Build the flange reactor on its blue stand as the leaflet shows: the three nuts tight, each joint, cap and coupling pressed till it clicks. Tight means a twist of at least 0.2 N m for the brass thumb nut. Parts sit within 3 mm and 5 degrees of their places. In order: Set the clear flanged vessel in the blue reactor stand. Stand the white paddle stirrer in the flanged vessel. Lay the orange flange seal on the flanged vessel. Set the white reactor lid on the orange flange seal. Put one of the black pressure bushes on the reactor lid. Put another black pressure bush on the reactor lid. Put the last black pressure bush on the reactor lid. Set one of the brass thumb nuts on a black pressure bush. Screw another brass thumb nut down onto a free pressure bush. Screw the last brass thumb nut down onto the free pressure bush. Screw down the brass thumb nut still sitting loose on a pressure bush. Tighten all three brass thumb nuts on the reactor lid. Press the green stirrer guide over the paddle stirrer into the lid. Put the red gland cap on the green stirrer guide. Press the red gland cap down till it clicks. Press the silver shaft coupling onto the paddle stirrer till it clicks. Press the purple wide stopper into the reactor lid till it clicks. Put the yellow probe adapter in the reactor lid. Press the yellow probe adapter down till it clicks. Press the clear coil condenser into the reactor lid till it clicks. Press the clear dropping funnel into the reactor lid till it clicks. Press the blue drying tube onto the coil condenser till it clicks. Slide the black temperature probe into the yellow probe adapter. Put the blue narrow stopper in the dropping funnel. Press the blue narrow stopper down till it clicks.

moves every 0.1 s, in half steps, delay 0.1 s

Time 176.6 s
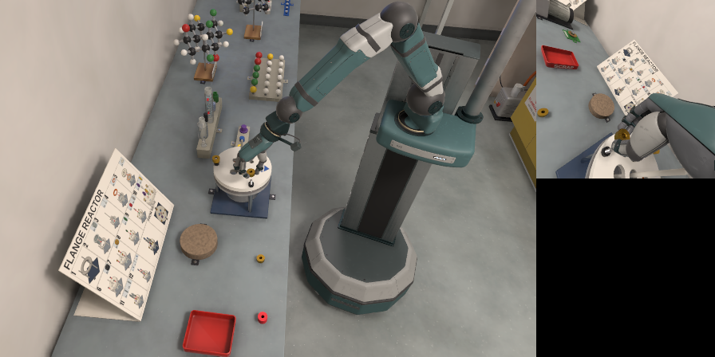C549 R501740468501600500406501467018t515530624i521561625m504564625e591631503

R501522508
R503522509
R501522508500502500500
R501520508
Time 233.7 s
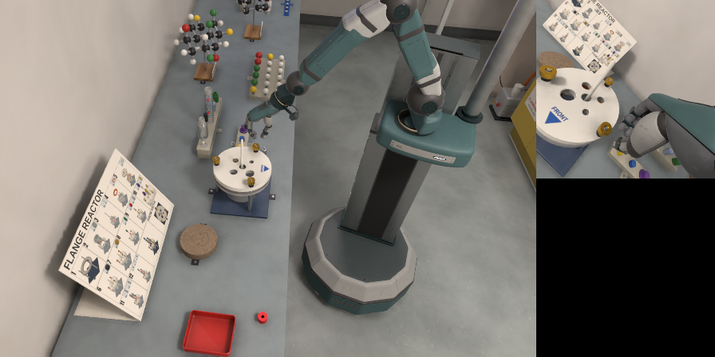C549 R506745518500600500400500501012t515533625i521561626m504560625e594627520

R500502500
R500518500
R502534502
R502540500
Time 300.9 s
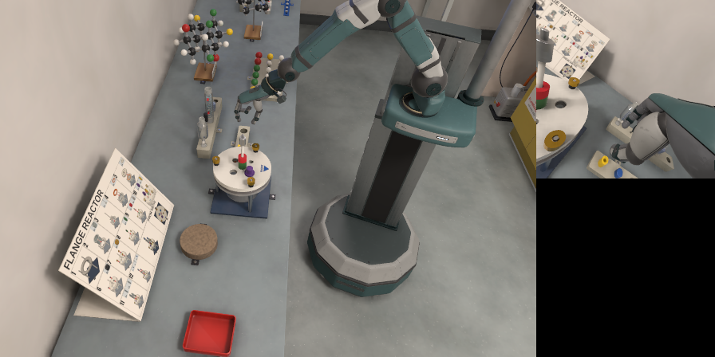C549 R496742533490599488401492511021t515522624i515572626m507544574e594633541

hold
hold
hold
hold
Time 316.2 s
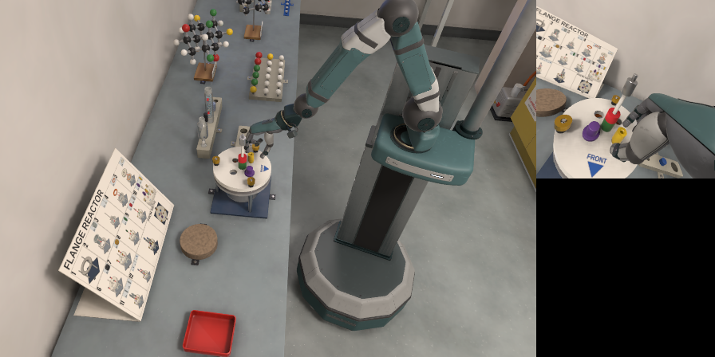C549 R504746497483596478406490533020t515524624i515573626m506544574e589625501

R479518507
R491528505
R500532502
R500528500
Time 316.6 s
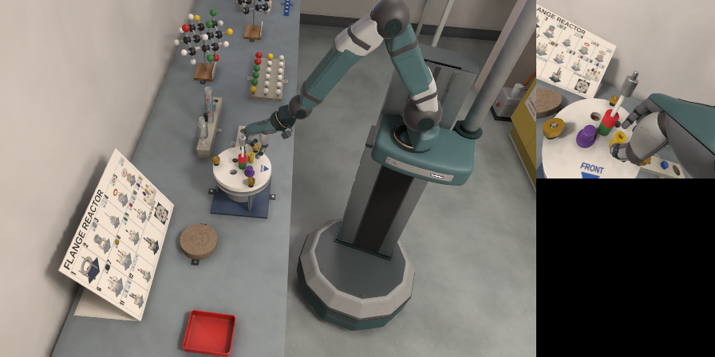C549 R500750498483596479406490533019t515524624i515571625m506544574e584629502

R500516500
hold
hold
hold
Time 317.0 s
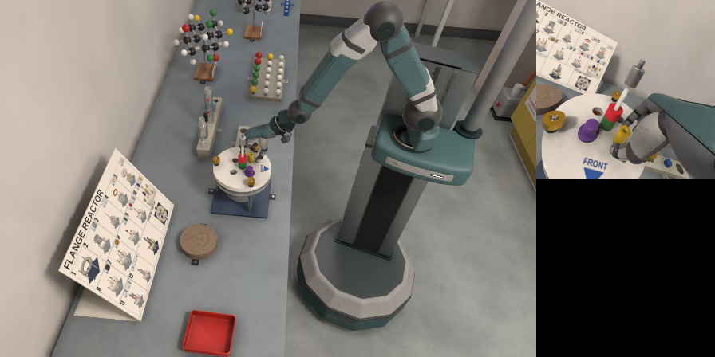C549 R500753498482596479406490533019t515524624i515571625m506544574e582630502

Rt500504500i500496500
hold
Ri500496500
Rt500504500i500496500
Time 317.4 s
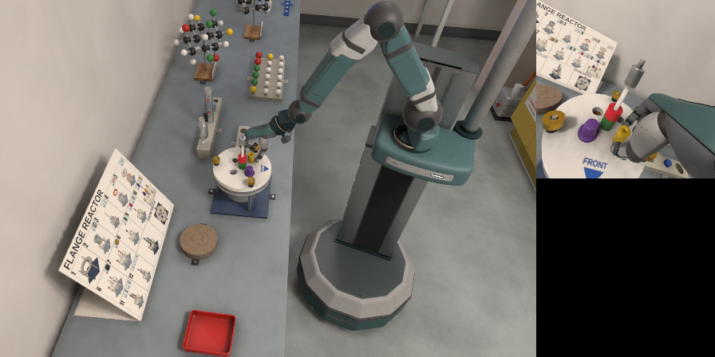C549 R500753498482596479406490533014t515527624i515567625m506544574e582630502

Rt500504500i500496500
Rt500504500i500496500
Rt500504500i500495500
Rt500499500i500495500
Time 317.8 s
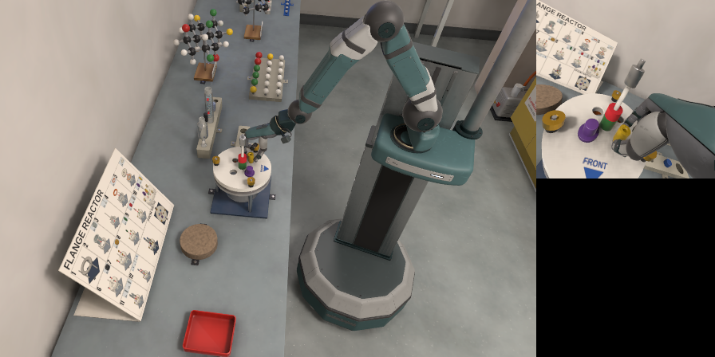C549 R500753498482596479406490533009t515530625i515563626m506544574e582630502

Rt500503499i500496499
Rt501509497i502492497m500500497
Rt502515496i502489496
Rt501514496m500500497
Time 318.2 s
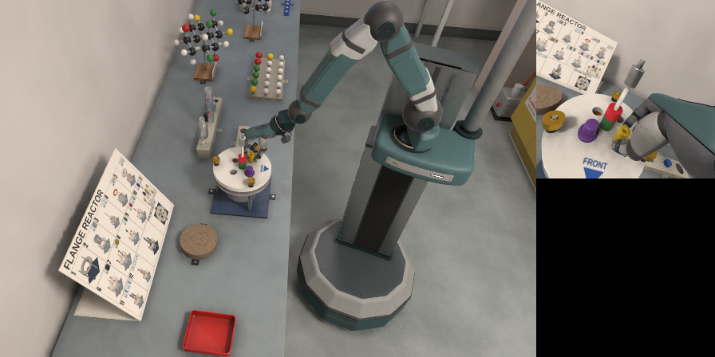C549 R500753498483596479406490533007t515531624i516561625m506544572e582630502

R500500500502498498500m500500497
R498500500507494495500i501489496m500500497
R498500498509488491500m500500497
R496498497513484492500
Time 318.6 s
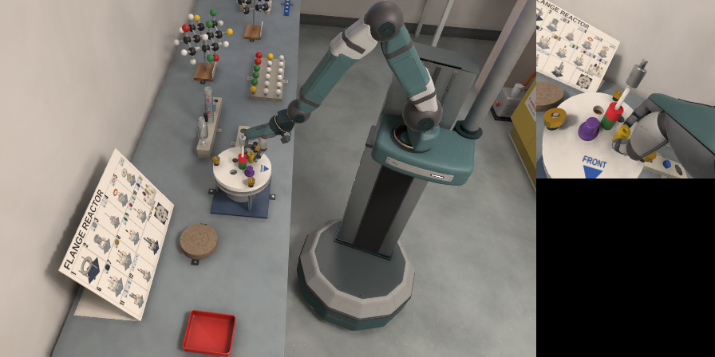C549 R500753498487597482405492529007t515531624i515561625m506544569e582630502

R498498498513484492500m500500497
R498498498511486492500
R498500498509488493500
Ri502489497m500500497
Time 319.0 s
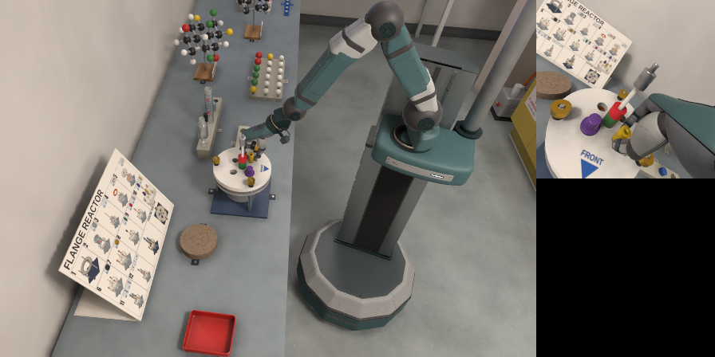C549 R500753498494599489402496518007t515531624i515561625m506544566e582629501

R500498500502498498500
hold
R500500500
Rt500508498i501493498
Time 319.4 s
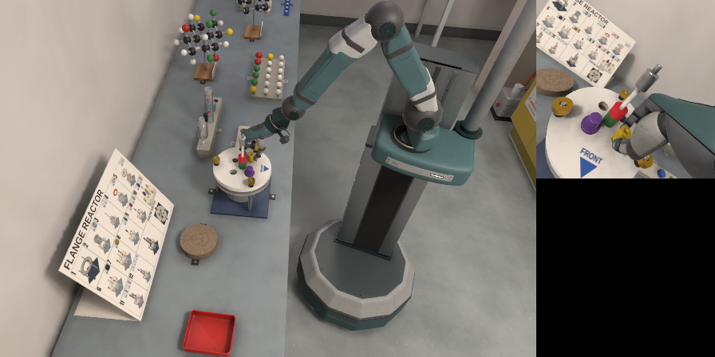C549 R500753498494599489402496517007t516531624i516562625m506544564e582629501

Rt500501500i500499500
Rt500498500i500502500
Rt500496500i500504500
Rt500496500i500504500
hold
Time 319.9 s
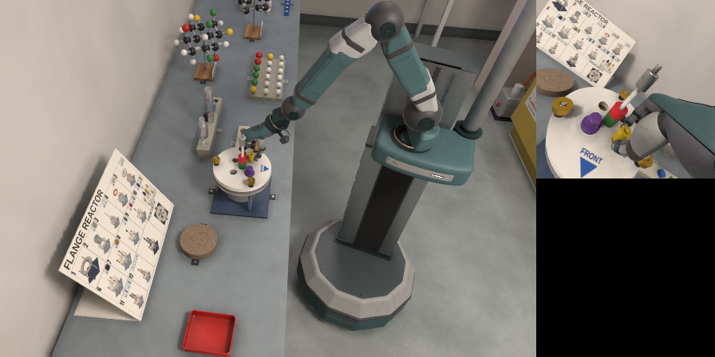C549 R500753498494599489402496517012t515528624i516566625m506544564e582629501

Ri500502500m500499505
Rt500499500m500499507
R500500500498502500500m500499507
R500500500494508501500t500499500m500500502
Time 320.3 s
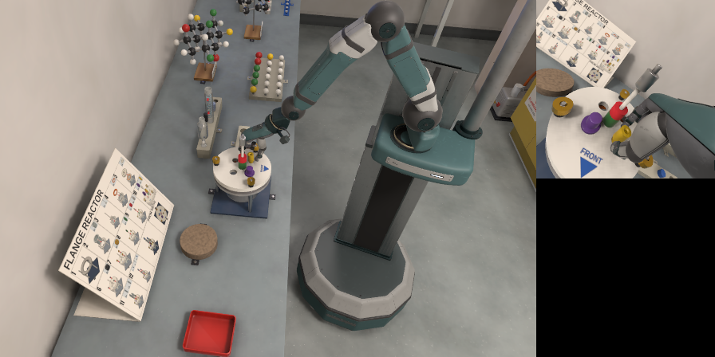C549 R500753498494599489402496518014t515526624i516568625m506543570e582629501

R502500502490512502500m500500502
R502500502487516504500m500500502
R502500502487516504500
R502500502490514502500m500500502
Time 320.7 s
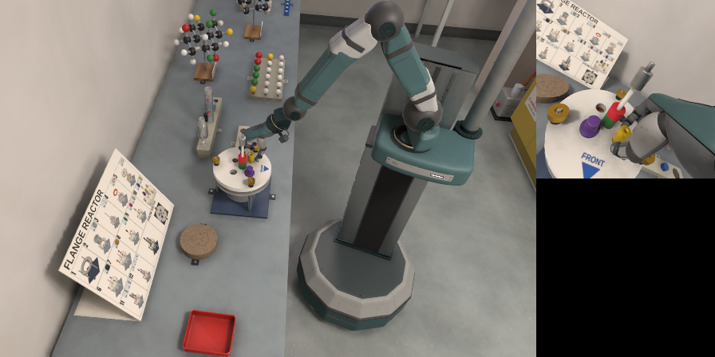C549 R500753498491598482404496528015t515526624i516568625m507543572e582629501

R502500502492510501500m500501502
R500500502496506501500
hold
hold
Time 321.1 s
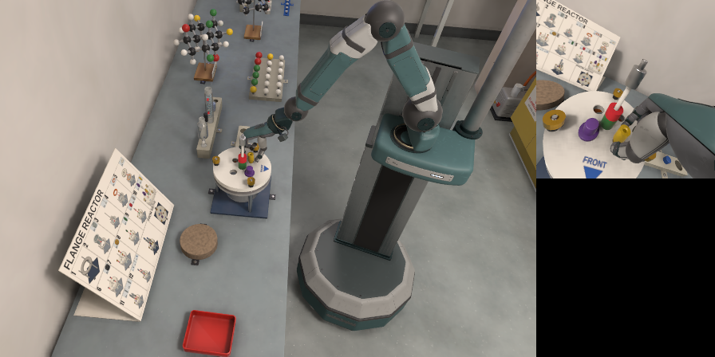C549 R500753499489597479406496533015t515526624i516568625m507544574e582629502

hold
R500498500
R500488500
R500476500
R500470500
R502470500
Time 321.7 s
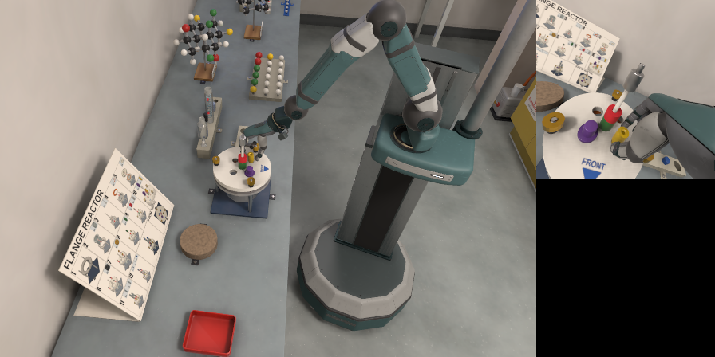C549 R500750499489597479406496533015t515526624i516568625m507544574e585628502

R505474497
R513480496
R524488491
R528494490500498500500
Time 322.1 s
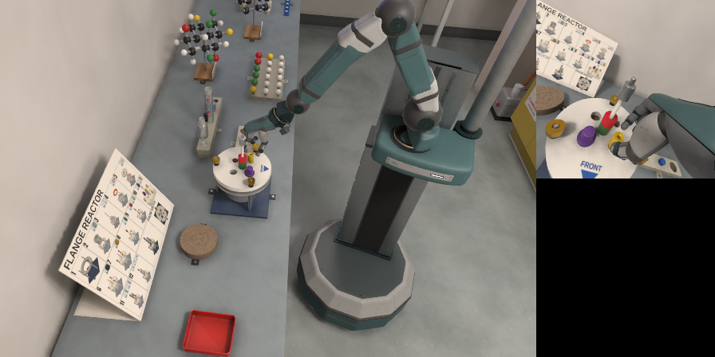C549 R502745498489597479406496533015t515526624i516568625m507544574e590625501

R520498491
hold
hold
hold
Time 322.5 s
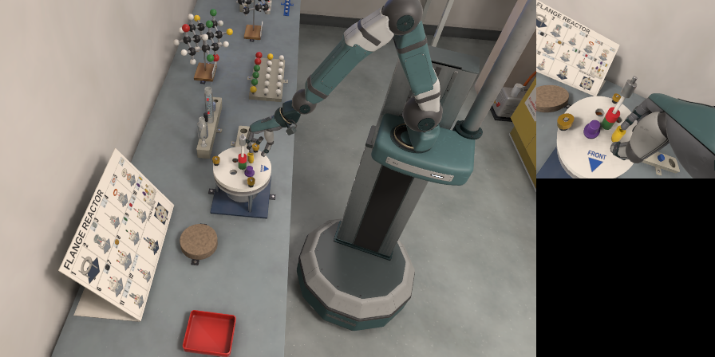C549 R506744497489597478405496532015t515526624i516568625m507544574e592624501

R500510500
R500518500
R498520500
R498518500
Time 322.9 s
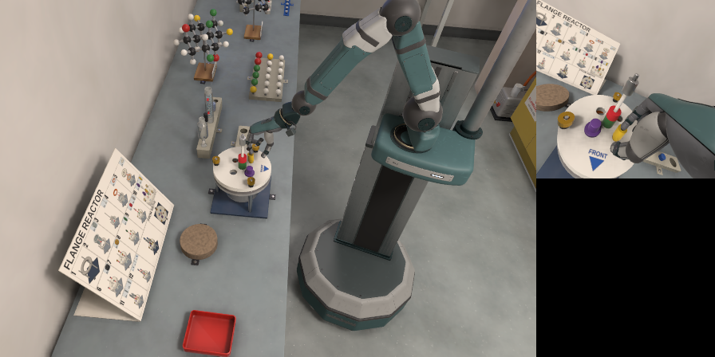C549 R505747497489597478405496532015t515526624i516568625m507544574e589625501

R500520500i499501500
R500526500
R498532500
R500536498i498505501
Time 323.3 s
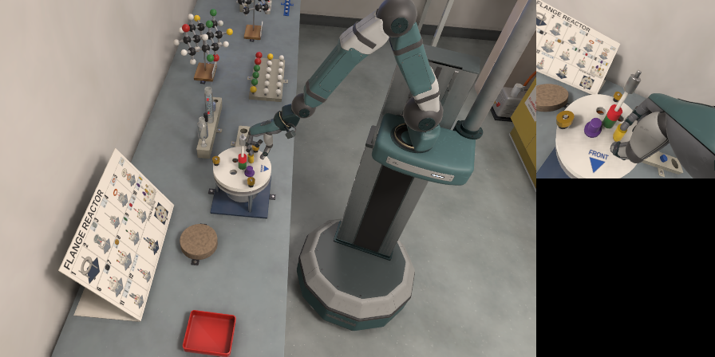C549 R504748497487597478405494532013t515526624i516564624m507544574e587626501

R502542498i498507502
R503546496i497509503
R505546497i497511504
Ri497513505
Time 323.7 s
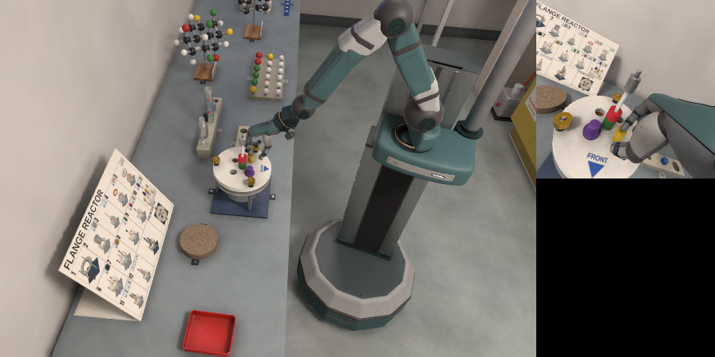C549 R503748497485596478406492532012t515526624i516561622m507544574e586627501

Ri496515505
Ri496517505
R507544497i496519504
R507530497i496520504
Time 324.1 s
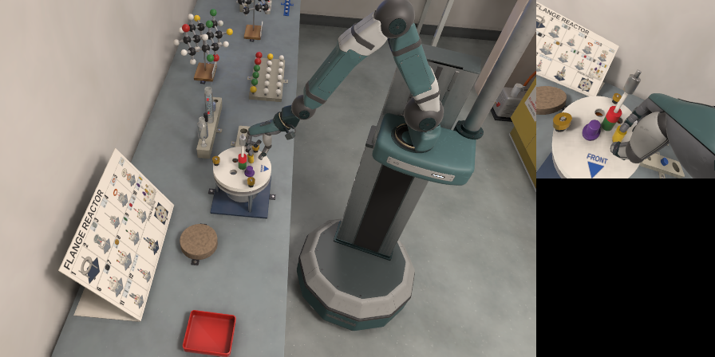C549 R504748497484596478406492532012t515526624i516561623m507544574e586627501

R509514497i496521503
R506498499i496520503
R500486502i496518501
R487482506
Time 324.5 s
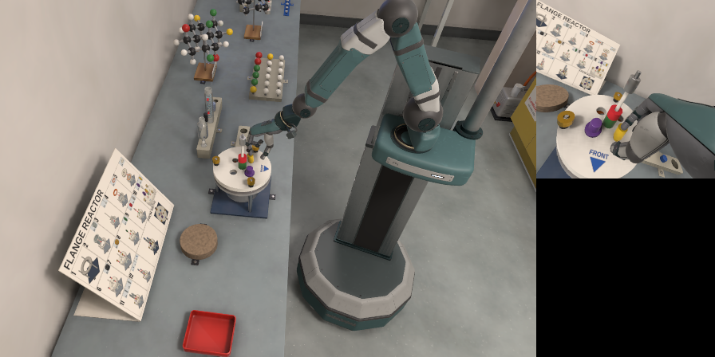C549 R506747497488597478405495532017t515526624i514571627m507544574e590625501

R476490509500502498500i499507500
R476502509i502490499
R481512507500502498500i503486499
R489522504i502488498
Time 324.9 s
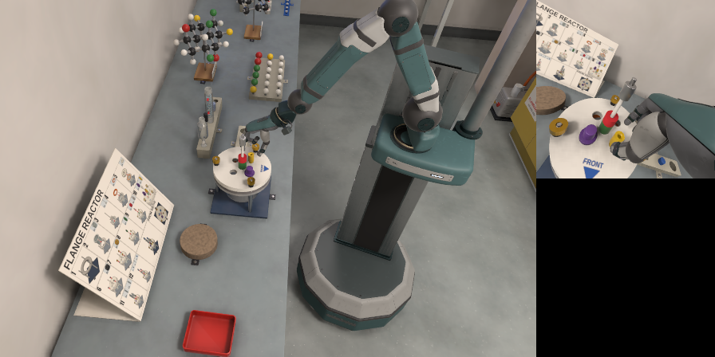C549 R501745498489597479406496533020t515525624i514577627m507544574e588626501

R496528501i501494499
R500532502
R500528500
R502518500
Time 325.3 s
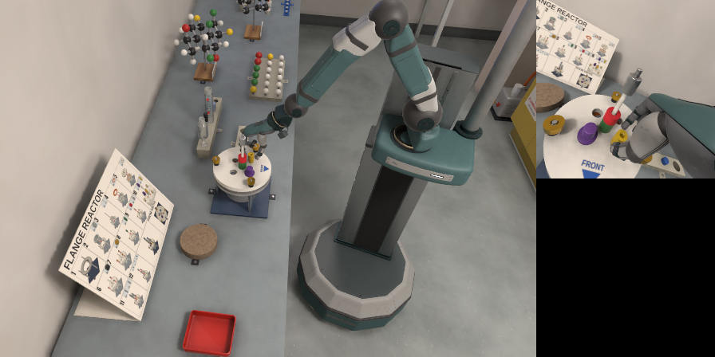C549 R500751499489597479406497533016t515525624i515569625m507544574e583629502

hold
hold
hold
Rt500504500i500495500
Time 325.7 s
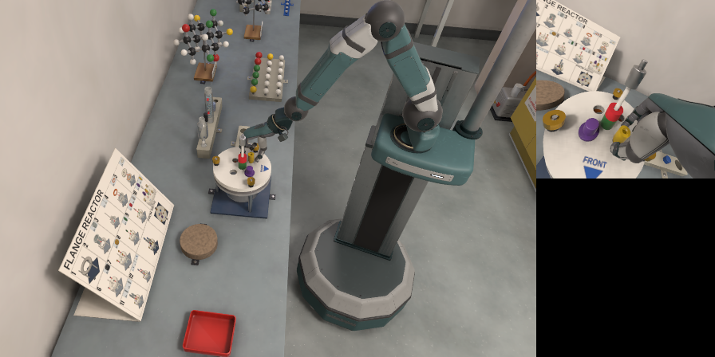C549 R501753498489597479406497533016t515525624i515569625m507544574e582629502

hold
Rt500504500i500495500
Rt500504500i500495500
Ri500495500
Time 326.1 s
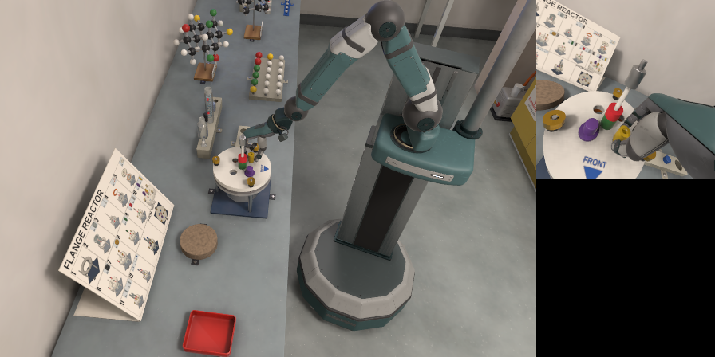C549 R501753498489597479406497533009t515529624i515563626m507544574e582629502

Rt499500500i500499500
R500502500t500505499i501494498m500500499
Rt501510497i502490496m500500497
R500502500500502502500t501513496i502487496
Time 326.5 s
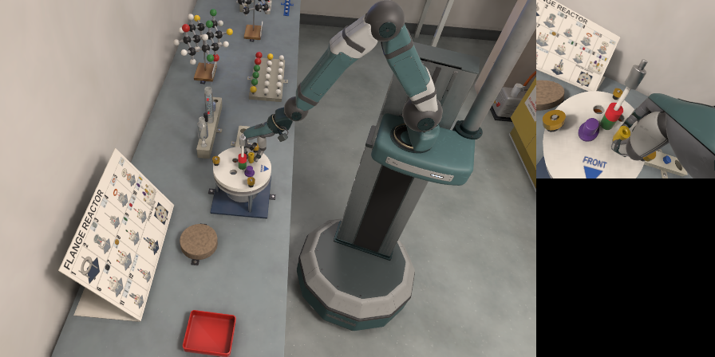C549 R501753499489597479406497533008t515530624i516561625m507544573e582629502

R500500500495506503500i501489496m500500497
R502500502489512504500t501514496i501488496m500500497
R502500502487516506500t501513496i502488496m500500497
R502502502485518506500m500500497
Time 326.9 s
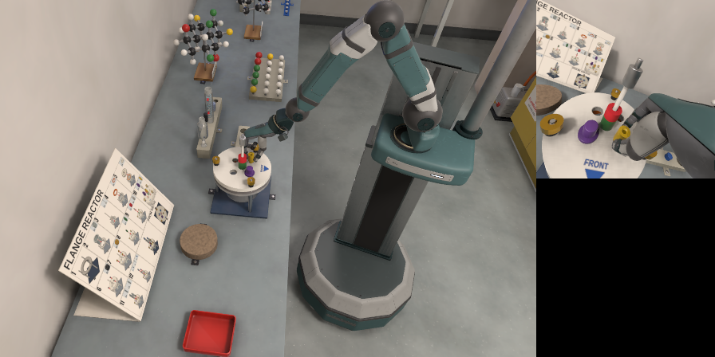C549 R501753499484595474408496540007t515531624i516561625m507544569e582630502

R502502502485518508500
R502502502485516508500m500500497
R504502503487514506500
R502500502489512506500
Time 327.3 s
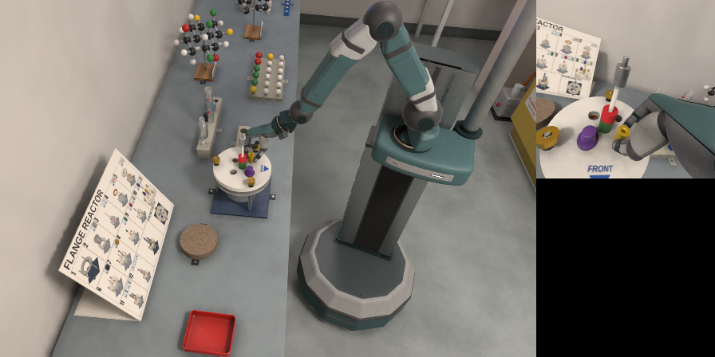C549 R501753499476591466414497551007t515531624i516561625m507544566e582630502

R502500502493508503500m500500497
hold
R500500500
hold
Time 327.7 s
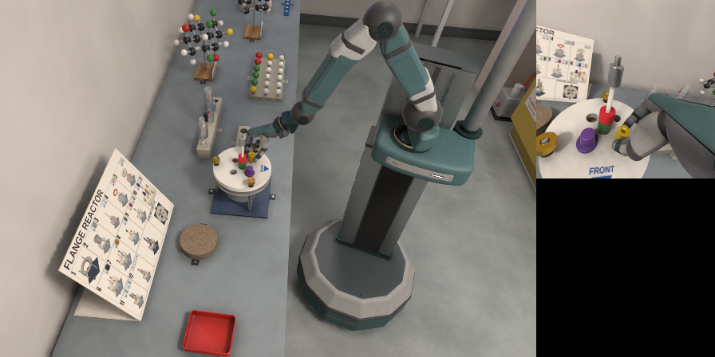C549 R501753499474590464416497554007t515531624i516561625m507544563e581630503

Rt502510497i502491497m500501500
Rt501503499i501497499m500501500
Rt500499500i500501500m500500501
Rt499497500i499503500m500499500
Rt500496500i500504500
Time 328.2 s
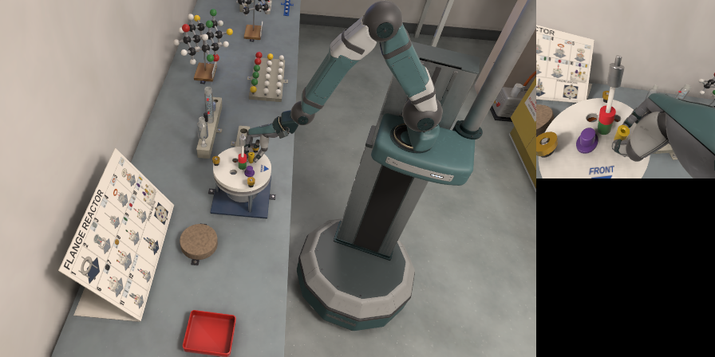C549 R501753499474590464416497554009t515529624i516562625m507545564e581630502

Ri500503500
Ri500503500m500500502
Ri499503500m500500506
Rm499499508
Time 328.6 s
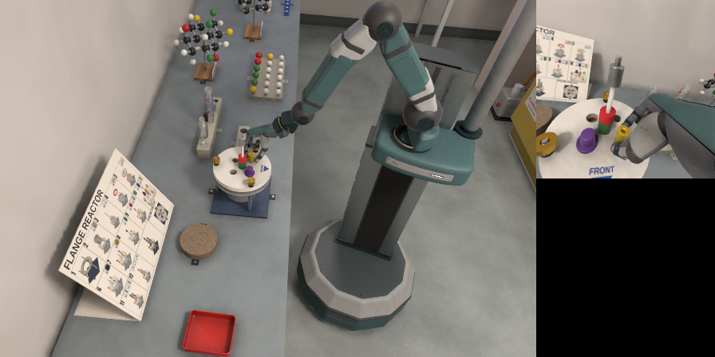C549 R501753499474590464416497554014t515526624i516566625m507544564e581630502

R498500500504494499500m499499507
R498498498511488496500m500500502
R498498498513486494500m500500502
R496498497515484494500m500500502
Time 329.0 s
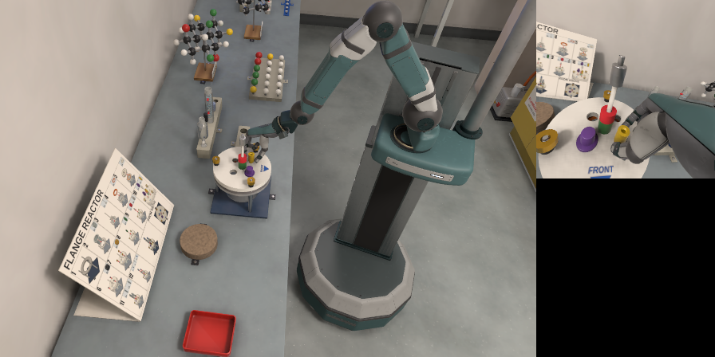C549 R501753499478592468413496549015t515526624i515569625m506543571e582630502

R496500497515482492500
R498500498515482492500m500501502
R498498498513484494500
R498498498511488496500
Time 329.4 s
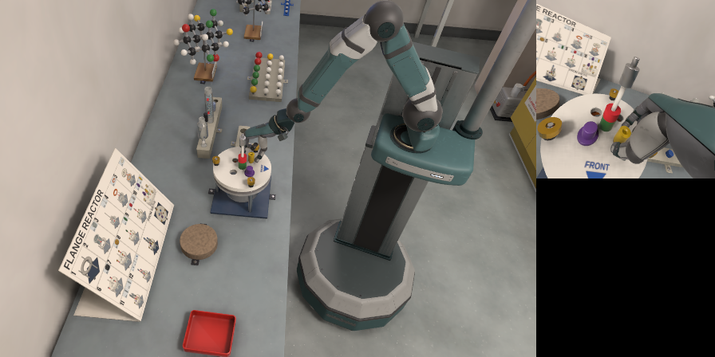C549 R500753499486596475407496538015t515526624i515568625m506543573e582630502

R500500500507492497500
R500500500
hold
hold
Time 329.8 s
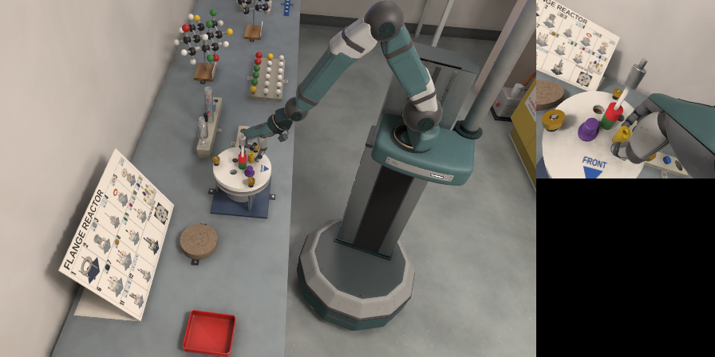C549 R500753499489597479406496533015t515526624i515568625m506544574e582629502

hold
R500498500
R500488500
R500478500
R500472500
R500472500
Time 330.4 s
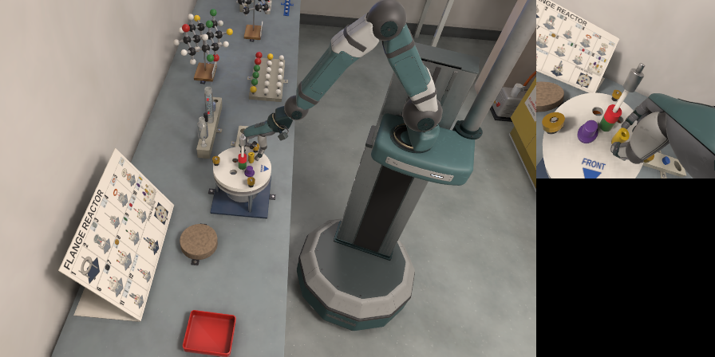C549 R500750499488597479406496533015t515526624i515568625m506544574e585628502

R507478497
R513482494
R524490491500498498500
R528496490
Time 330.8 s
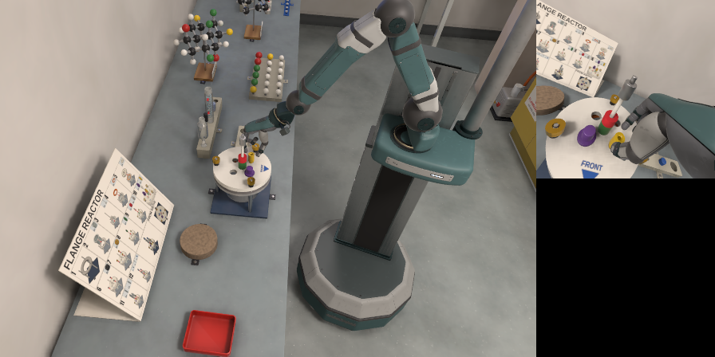C549 R502746498488597478406496533015t515526624i515568625m506544574e588626501

R519500493500498500500
hold
hold
hold
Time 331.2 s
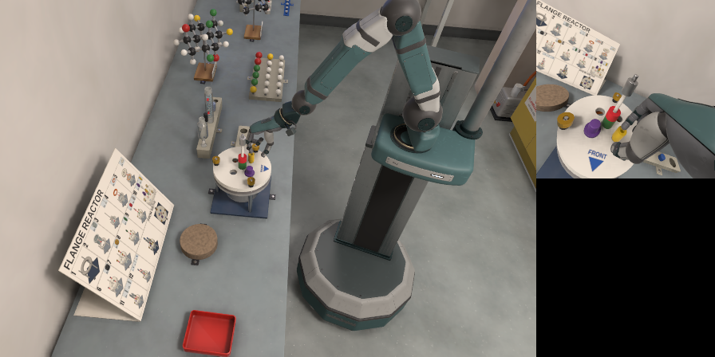C549 R505745497489597478405496532015t515526624i515568625m506544574e591624501

R500510500
R502520498
R500524498
R500526500
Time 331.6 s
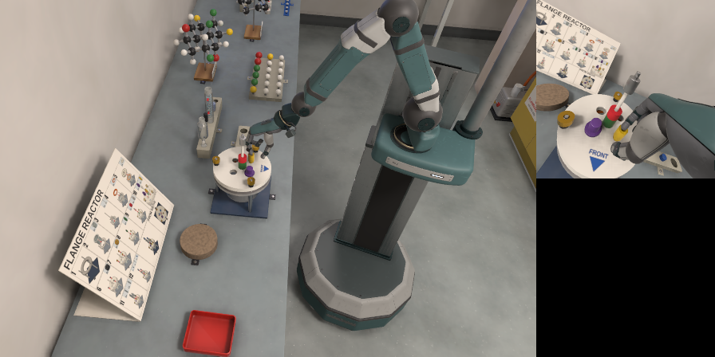C549 R505747497488597478405495532015t515526624i515567625m506544574e589625501

R500530500
R500534500i499502501
R502540498
R502546498i498505502
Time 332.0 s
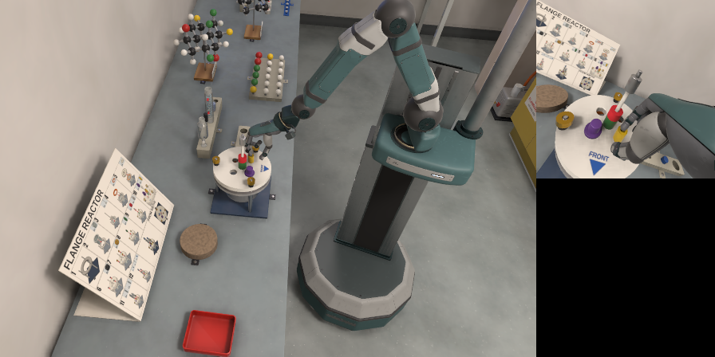C549 R504748497485597478405493532013t515526624i516564624m506544574e587626501

R504546499i498507503
Ri497509503
Ri497511504
Ri496513504
R509542497i496514504
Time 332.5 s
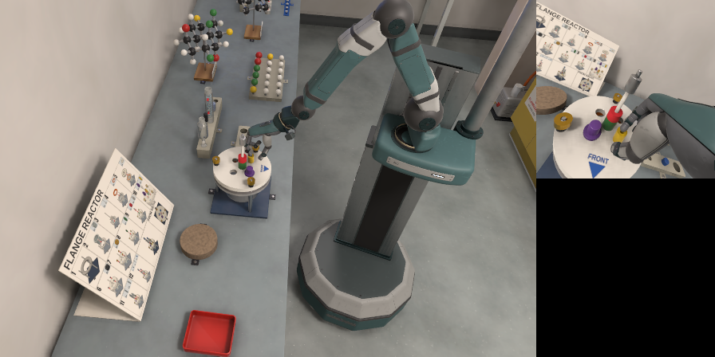C549 R503748497484596478406492532012t515526624i517562623m506544574e586627501

R510526498i496515504
R510508499i496516504
R506496503i496515503
R497488506i496513502
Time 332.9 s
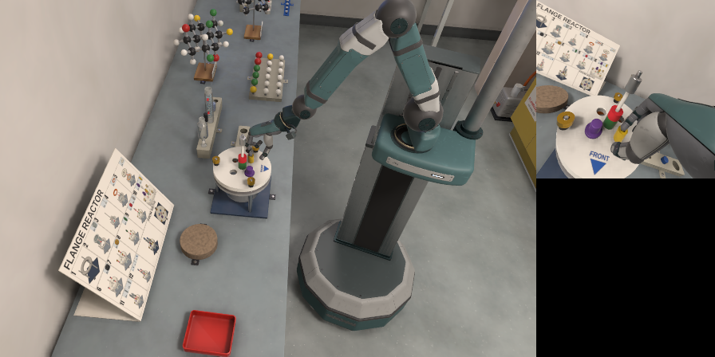C549 R505747496487597478405494532016t515526624i515569626m506544574e589626501

R480488509499502496500
R470496512i500499499
R474512508500502498500i502491498
R487526504i502490498
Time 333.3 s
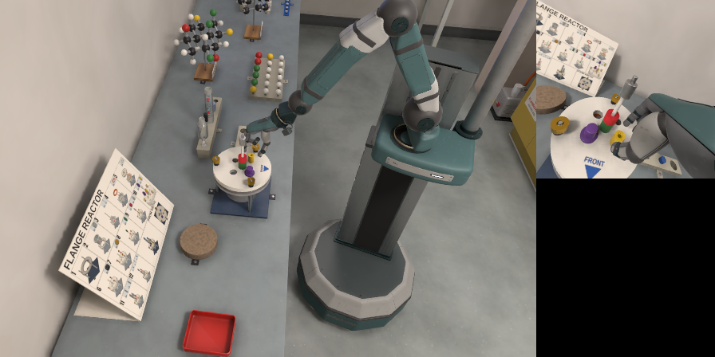C549 R501746498489597478406496533020t515526624i513577627m506544574e587627501

R498532502
R502532502
R502522502
R500508500
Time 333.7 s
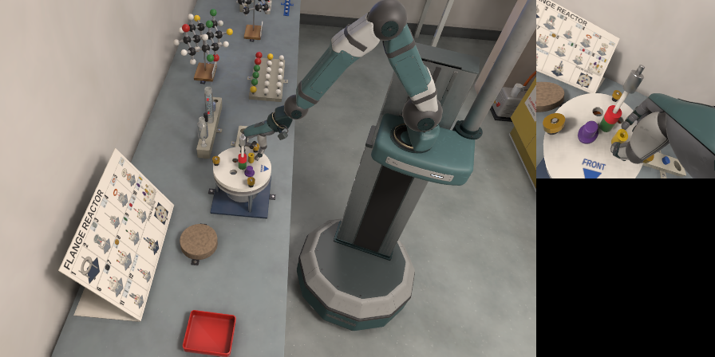C549 R501752499489597479406497533016t515526624i515569626m506544574e582629502

hold
hold
Rt500503500i500493499
hold
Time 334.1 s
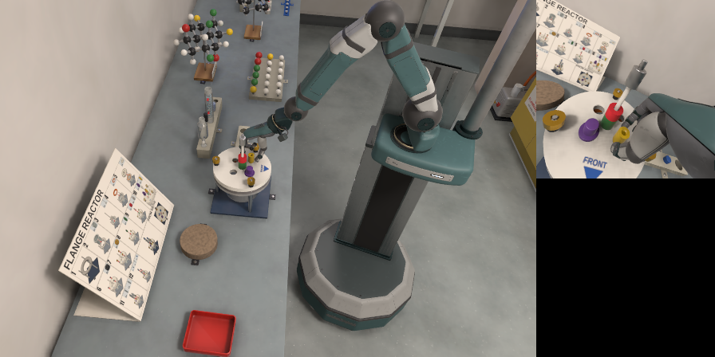C549 R500753498489597478406497533016t515526624i515569626m506544574e582629502

Ri500494500
Rt500503500i500496500
Rt500503500i500496500
Rt500504500i501494500
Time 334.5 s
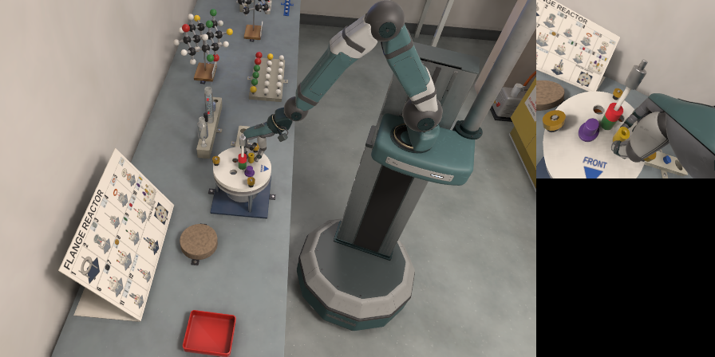C549 R500753498489597478406497533009t515529624i515562626m506544574e582629502

Ri501495498
Rt501508498i502491497m500500497
Rt501512496i502487495
R500500500506492499500m500500497
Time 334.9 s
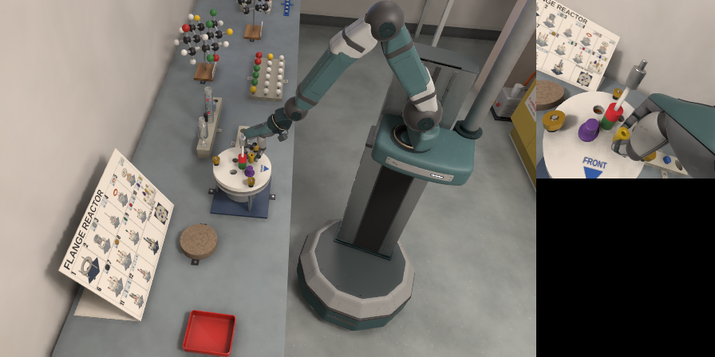C549 R500753498489597478406497533007t515530624i516560625m506544572e582629502

R498500498512486498500t501513496i502487496m500500497
R498500498514480498500m500500497
R499500496517480496500m500500497
R499500496517478496500
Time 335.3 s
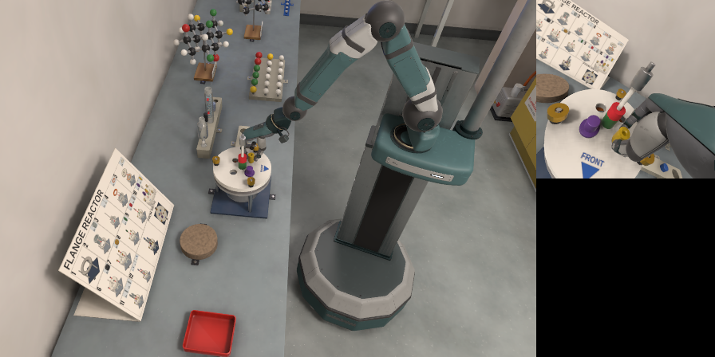C549 R500752498493599487402496521007t515530624i516560625m507544569e582629501

R499500496517478496500m500500497
R499500496514480498500
R498502498512484498500
R500502498506490499500m500500497
